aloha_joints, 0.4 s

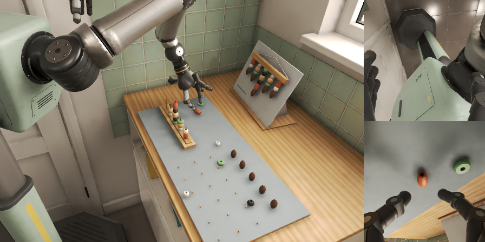R joints -59 146 26 103 -65 4 156, 501 -440 63, -4 -43 -90, 99 -15 3, 38, tips 0 -28 145, 23 102 129, 0 27 146, -23 101 131. L joints 162 -12 -95 82 -65 84 -127, 227 -169 481, -22 3 -98, -82 -55 17, 126, tips 0 76 145, 23 -74 147, 0 -74 147, -23 -74 147. Torso joints 755. Camera -411 -705 728, 73 27 -63, 35 -94 1
[2.822, -0.204, -1.652, 1.429, -1.142, 1.472, -2.209, 1.00, 0.000, 0.076, 0.145, 0.023, -0.074, 0.147, 0.000, -0.074, 0.147, -0.023, -0.074, 0.147, -1.028, 2.540, 0.454, 1.797, -1.128, 0.070, 2.722, 0.30, 0.000, -0.028, 0.145, 0.023, 0.102, 0.129, 0.000, 0.027, 0.146, -0.023, 0.101, 0.131, 0.755]

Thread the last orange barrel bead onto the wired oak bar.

[2.826, -0.204, -1.656, 1.427, -1.140, 1.477, -2.211, 1.00, 0.000, 0.076, 0.145, 0.023, -0.074, 0.147, 0.000, -0.074, 0.147, -0.023, -0.074, 0.147, -1.030, 2.547, 0.456, 1.796, -1.136, 0.070, 2.731, 0.30, 0.000, -0.029, 0.145, 0.023, 0.102, 0.129, 0.000, 0.027, 0.146, -0.023, 0.103, 0.129, 0.754]
